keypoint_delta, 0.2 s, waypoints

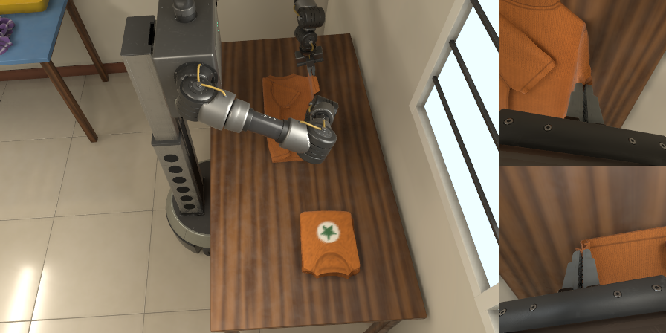R 225 1380 935, 19 98 2, -98 20 -5, 3. L 215 1296 1289, 20 98 1, 98 -20 6, 3. Base. Camera 1427, -4 85 53, 100 4 0

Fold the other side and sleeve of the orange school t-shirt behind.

R483501499509497500519498501 L464501497507498501516498502 B500500500
